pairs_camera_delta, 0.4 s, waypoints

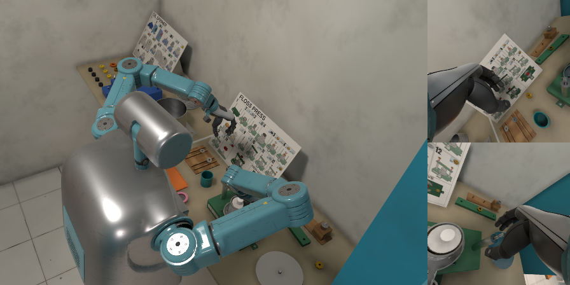R 154 250 1354, -8 74 67, 100 2 9, 56, tips 15 11 125, 24 82 126, 6 82 125. L 35 -39 1485, -10 73 67, -93 18 -33, 34, tips 15 -22 125, 24 -71 125, 6 -71 125. Base. Camera 1264, 10 -73 -68

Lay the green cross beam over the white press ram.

R: position x=+41 y=-45 z=-15 rotation rx=+0.7 ry=-4.3 rz=-3.4 grip=-1 thumb thumb_x=+0 thumb_y=+0 thumb_z=+0 index index_x=+0 index_y=+0 index_z=+0 middle middle_x=+0 middle_y=+0 middle_z=+0 | L: position x=+0 y=+0 z=+0 grip=+1 thumb thumb_x=+0 thumb_y=+0 thumb_z=+0 index index_x=+0 index_y=+0 index_z=+0
